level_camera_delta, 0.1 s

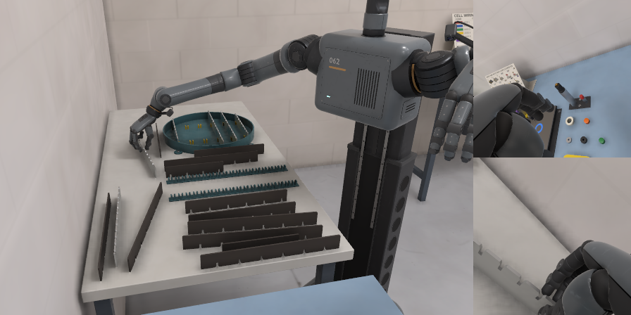R -377 680 1494, 0 100 0, -90 0 -44, 11, tips 16 33 124, 25 61 125, 6 60 124, -13 40 66. L 363 271 628, 0 100 -1, 68 1 74, 96, tips 17 13 122, 29 -106 123, 6 -107 125, -18 -107 121. Base. Camera 725, 0 44 90, 100 0 0

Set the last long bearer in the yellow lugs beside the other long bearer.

R500500500500500500495t501504500i500496500m500498500r500500500 L500500500 B500500500
